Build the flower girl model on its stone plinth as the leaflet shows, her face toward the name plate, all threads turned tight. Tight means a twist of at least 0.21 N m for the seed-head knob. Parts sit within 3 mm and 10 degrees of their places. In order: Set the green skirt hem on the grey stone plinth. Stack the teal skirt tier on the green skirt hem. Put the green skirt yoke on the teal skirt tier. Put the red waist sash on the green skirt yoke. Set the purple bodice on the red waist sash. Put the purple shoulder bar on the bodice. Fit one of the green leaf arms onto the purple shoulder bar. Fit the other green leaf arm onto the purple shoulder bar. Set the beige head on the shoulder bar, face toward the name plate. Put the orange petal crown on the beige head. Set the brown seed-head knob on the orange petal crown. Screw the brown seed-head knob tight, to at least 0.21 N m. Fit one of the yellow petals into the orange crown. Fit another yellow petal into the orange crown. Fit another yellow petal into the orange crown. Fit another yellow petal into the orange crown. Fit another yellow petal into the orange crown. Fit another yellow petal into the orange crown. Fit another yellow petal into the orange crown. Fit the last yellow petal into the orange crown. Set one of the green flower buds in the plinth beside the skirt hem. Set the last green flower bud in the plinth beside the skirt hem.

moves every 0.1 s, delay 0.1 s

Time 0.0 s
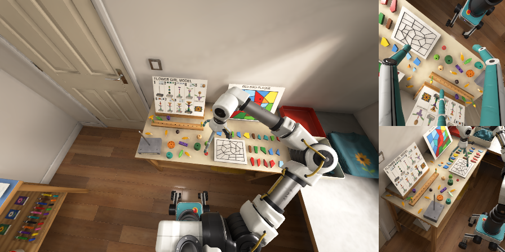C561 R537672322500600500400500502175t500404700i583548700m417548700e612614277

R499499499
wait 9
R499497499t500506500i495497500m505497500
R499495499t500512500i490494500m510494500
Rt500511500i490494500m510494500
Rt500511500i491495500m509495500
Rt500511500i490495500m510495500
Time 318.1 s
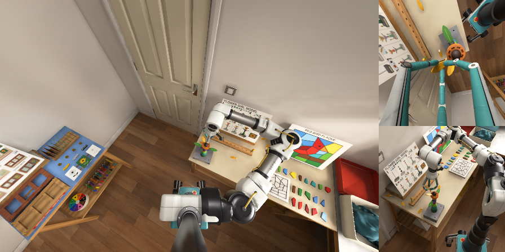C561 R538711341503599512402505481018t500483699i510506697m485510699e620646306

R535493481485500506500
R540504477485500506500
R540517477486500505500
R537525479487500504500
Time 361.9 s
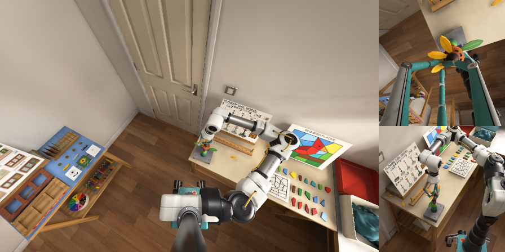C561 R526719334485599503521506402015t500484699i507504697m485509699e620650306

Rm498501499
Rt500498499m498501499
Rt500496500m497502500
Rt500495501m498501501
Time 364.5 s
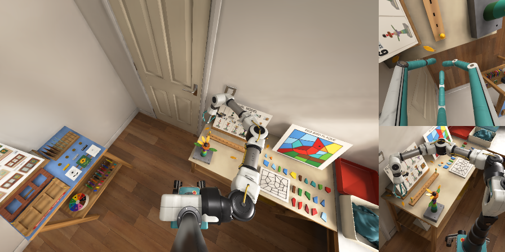C561 R542751397481598492405480475025t500476699i507504697m479512699e597665323

R506561528494532497500
R504553519495528498500
R501538509497520498500
R500525502498513498500
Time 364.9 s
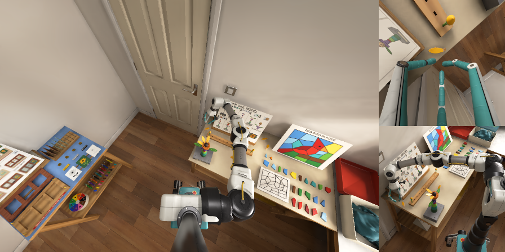C561 R545772407480598490403482514025t500476699i507504697m479512699e579678328

R499512500
R499504498500503499500
R499500498
hold
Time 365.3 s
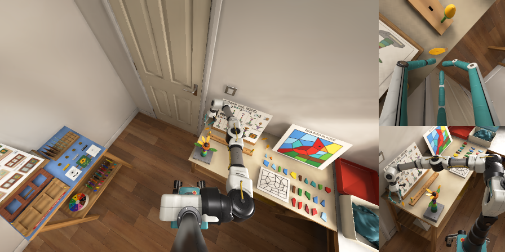C561 R545777408481598490404483522025t500476699i507504697m479512699e572682329

R499498498
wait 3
R498497497
hold
hold
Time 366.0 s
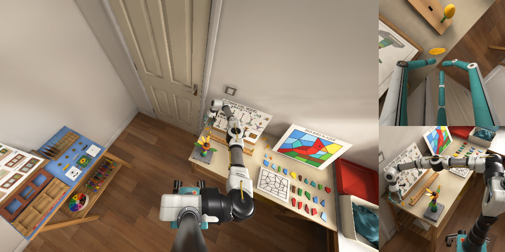C561 R545777408481598490404483523025t500476699i507504697m479512699e573682329

hold
Rt500501500i514508503
hold
Ri510506502
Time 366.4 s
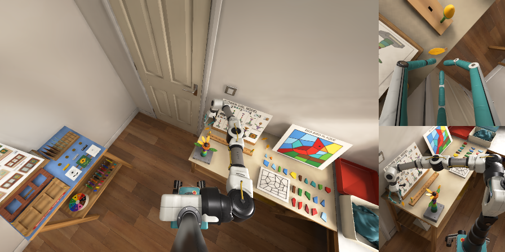C561 R545777407481598490404483523030t500476699i515508699m479512699e573682329

hold
hold
R502501491
R505504484500499501500
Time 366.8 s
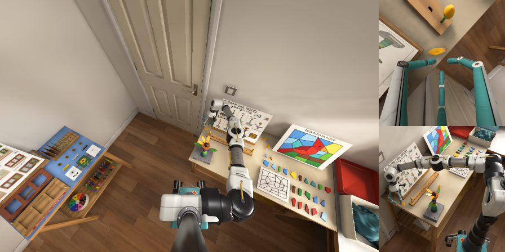C561 R545777407481598490404483522034t500477699i520512699m479512699e573682329

R508509477
R508513475501498501500
R505517481
R502519489
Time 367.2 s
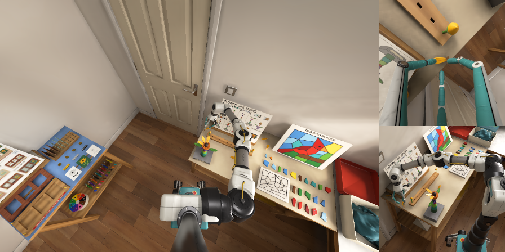C561 R547781400480598491404483521034t500477699i520512699m479512699e584683325

R500516496
R499511499
R499504499
hold
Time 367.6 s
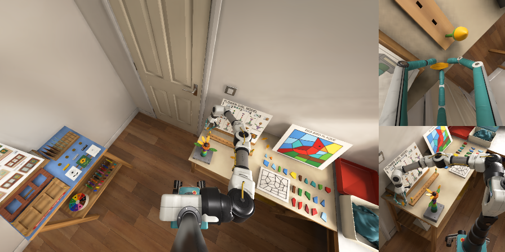C561 R548787399480598491404482520034t500477699i520512699m479512699e585686324

hold
Rt500500501
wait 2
R499500499
hold
Rt500499500
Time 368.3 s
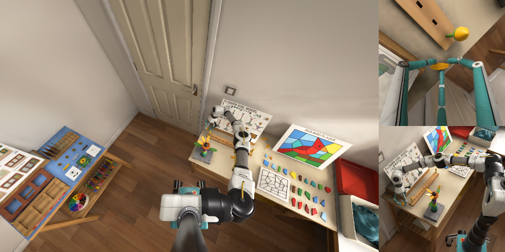C561 R548787399480598491404482520034t500477700i520512699m479512699e584686324

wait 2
Rt500505500i496498500m504498500
hold
Rt500505500i496498500m504498500
R499499498t500503500i496498500m504498500
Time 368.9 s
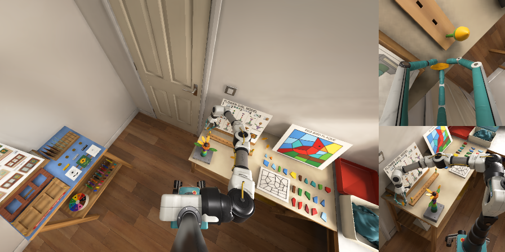C561 R548787399480598491404483520027t500481699i517510699m482510699e584686324

Rt500502499i497498499m503498499
Rt500505498i493496497m508495497
Rt500506498i493496497m509494497
Ri494498498m509494497
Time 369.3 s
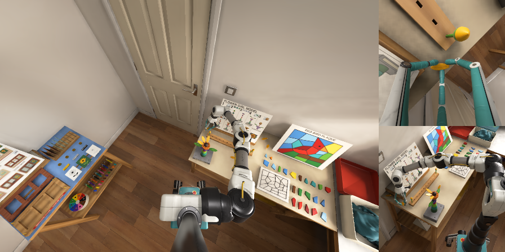C561 R548787399480598491404482520022t500483699i514507699m483510699e584686324

Ri495500499m509493497
Rm508493497
Ri495501499
hold
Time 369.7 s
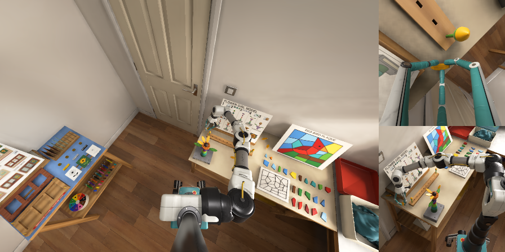C561 R548787399480598491404482520020t500484698i513506698m483510699e585686324

hold
R499489498500499500500
R500478498500498500500
R501462496501496501500
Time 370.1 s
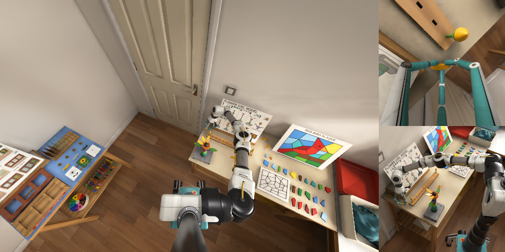C561 R548785399480598490404482520020t500484698i512507698m483510699e585686324

R502451491501494501500
R505446483502492502500i496501500m508492497e536470492
R507449474502490502500e541468486
R512459463502490502500e546474479
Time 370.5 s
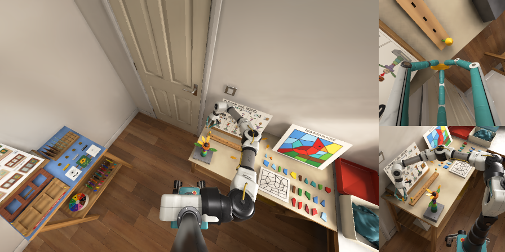C561 R549769395480597491403481512020t500484698i512507698m483509699e595677322

R514471454501489502500e547483471
R516485448501489502500
R517498446501489503500
R517509446501490503500
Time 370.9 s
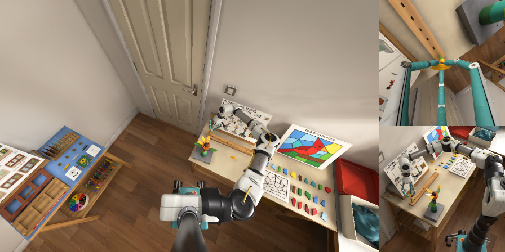C561 R554760380479597491402479498020t500484698i512507699m482509699e612669313

R517517447501490502500i498501499m510493496
R516524450501490502500
R514529452501490502500
R513535456502490502500
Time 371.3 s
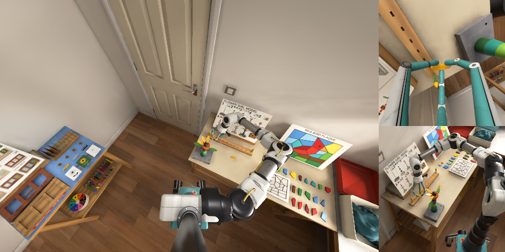C561 R560767362477597491404476486021t500484698i512508698m483510699e625670300

R512538460502490502500
R510537469502491502500
R506533478501492502500
R503525488501494501500
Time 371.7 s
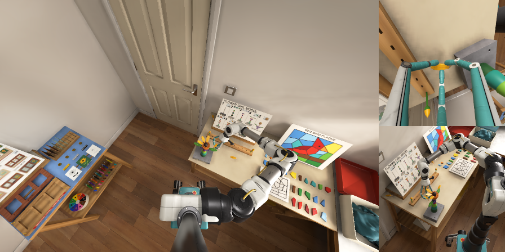C561 R564780349476597490407474474021t500484698i512508698m483510699e630675291

R500517494
R499508498
hold
hold
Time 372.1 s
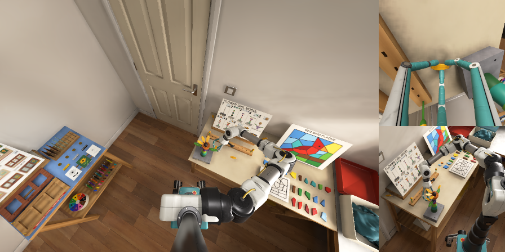C561 R565786347475596490408473470021t500484698i512508698m483510699e630678290

hold
hold
hold
R499498500
R499498501
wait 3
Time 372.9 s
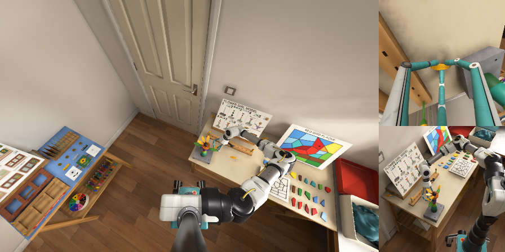C561 R565786347475596490408474470021t500484698i512508698m483510699e630678290

Rt500503499m507495497
Rt500501500i499500500m502498499
Rt500499500i501500500m499500500
Rt500498500i501501500m499500500
Rt500498500i502502500m499501500
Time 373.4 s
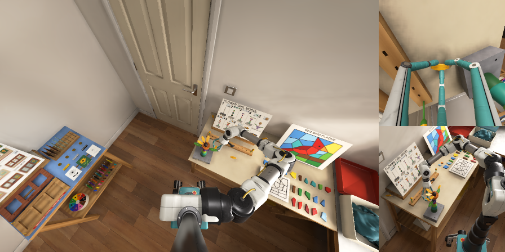C561 R565786347476596490408474470022t500484699i513508698m481510699e630678290

Rt500498500i503502500m498501500
Rt500495500i506503500m497502500
Rt500495501i506503501m498501500
Rt500496501
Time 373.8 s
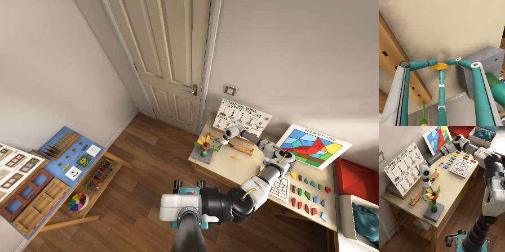C561 R565786347476596490408474470030t500480699i517510698m479512699e630678290

Ri502501501
Rt500498500
Rt500498500i501500500
R499498499t500497500
R499491499498501500500
R500484500494504500500t500498501
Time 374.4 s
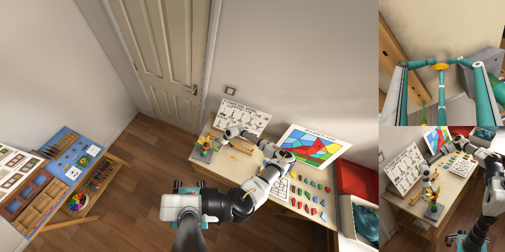C561 R565786347476596490408474470036t500476699i521512699m478512699e630678290

R505478504483512500500t500500501e491496515
R509478507472519500500t500501500e481500526
R510481509468521500500
R509486508471518499500
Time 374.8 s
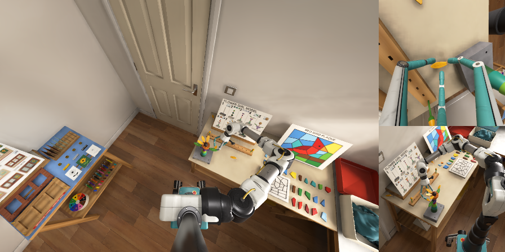C561 R567780348473593476406470487037t500474700i521512699m478512699e627676295

R505492505479513498500
R502497502486508498500
hold
hold
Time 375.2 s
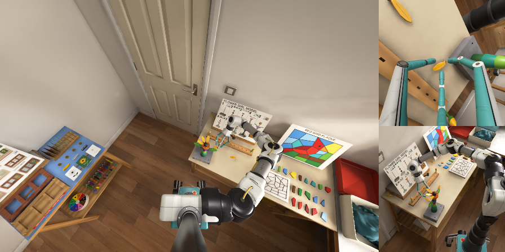C561 R569776348468583455405471513037t500475700i521512699m478512699e619679303

R500499499
hold
hold
hold
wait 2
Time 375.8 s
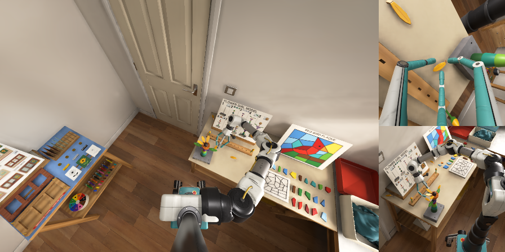C561 R569776348468583454405471515037t500475700i521512699m478512699e618680304

R495502498500501500500
R491507498499502500500
R486513498499503500500
R485517498
R488518498500502500500
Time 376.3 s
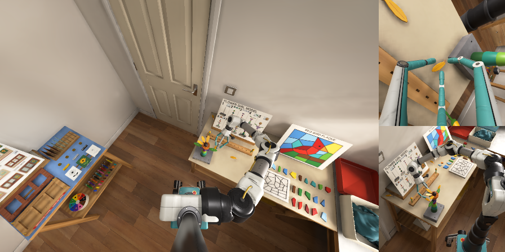C561 R567779348467582453406472517037t500475700i521512699m478512699e617682304

R493515498500502499500
R497511499
R498507500
hold
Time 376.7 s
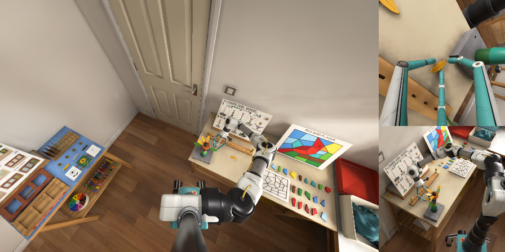C561 R564785348466582454406472519037t500475700i521512699m478512699e615685305

hold
hold
Rt500503500i498499500m502499500
Rt500505500i496498500m504498500
Rt500505500
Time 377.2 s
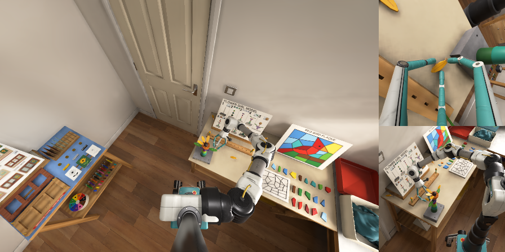C561 R564786348466582454406472519036t500476699i521512699m479512699e614685306

Rt500505500i496498500m504498500
Rt500505500i496498500m504498500
Rt500503500m504498500
Rt500503499i496498499m504497499
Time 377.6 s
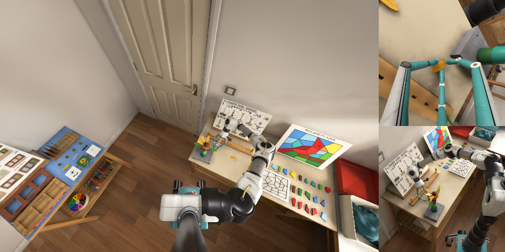C561 R564786348466582454406472519024t500482700i516509699m483510700e614686306

Rt500506497i493496497m508494496
Rm507494497
Rt500507498i495497498m508492497
Rm506491498
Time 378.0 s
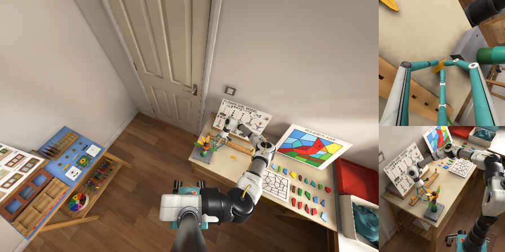C561 R564786348466582454406472519016t500484698i509505697m486511699e614685306

hold
hold
R499493499
R499486499
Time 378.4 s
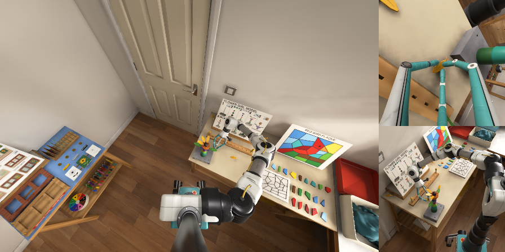C561 R564786348466582454406472519015t500484699i506504696m486511699e614685305

R499481499
R499481499
R499487499
hold
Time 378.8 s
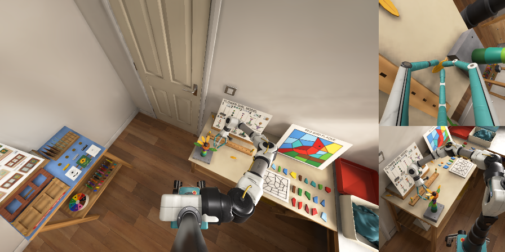C561 R564781348466582454406472519015t500484699i506504696m486511699e616683305

Rt500506499m506490497
hold
hold
R499486498503496502500
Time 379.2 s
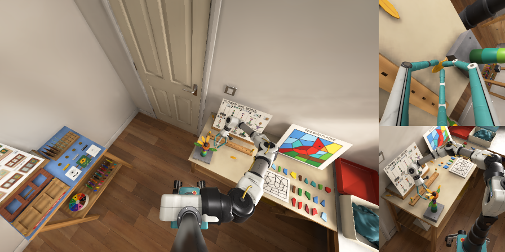C561 R564779348466582454406472519015t500484699i506504696m485510699e616682305

R498471498506490505500
R498448498510483508500
R496432497513476510500
R495422497516472511500
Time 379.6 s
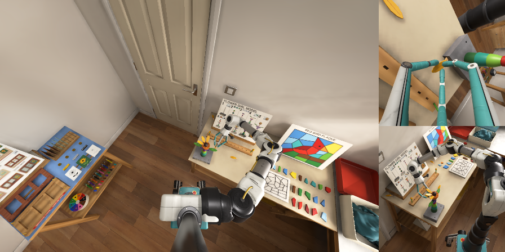C561 R564771348467583456406467507015t500484699i506504696m485510699e620678302

R493420495516469512500
R491419494516468512500e514467489
R488419493516467511500
R485420490517465511500
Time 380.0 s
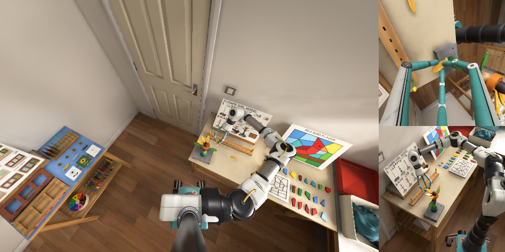C561 R562743347470587462416457466015t500484699i506504696m485510699e627666298

R481421488517463511500
R475424484517460511500
R468429481518457510500
R459441477519454510500
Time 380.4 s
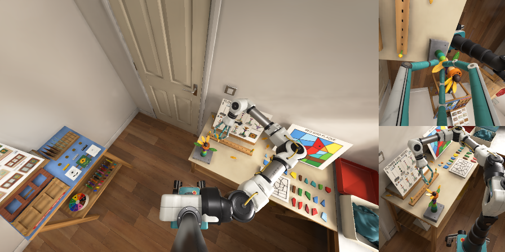C561 R556716344473591469447460425015t500484699i506504696m485510699e629656296

R452456473519453509500e491485511
R448478470519451508500e488490514
R446497469519450507500
R449515471518449506500
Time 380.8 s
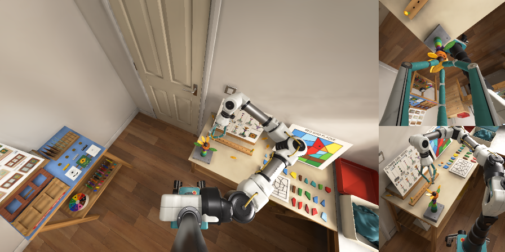C561 R541699336479595478503478402015t500484699i506504696m485510699e625650300

R455525474517449505500
R466526480515454503500
R477523486512462502500
R488518492508475501500
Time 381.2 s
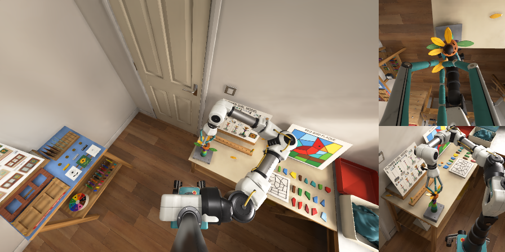C561 R526707328484598488561500421015t500484699i506504696m485510699e619653308

R495514496504487501500
R499508498
hold
hold
